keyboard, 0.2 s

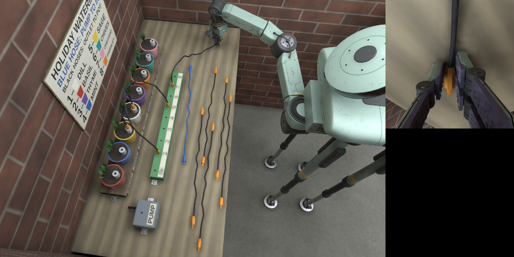R 141 1109 1110, 11 99 10, -66 0 75, 14. Base. Camera 1131, 0 89 45, 100 0 0

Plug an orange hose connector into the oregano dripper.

> a1 r23 s1 k2 e3 j3 x14
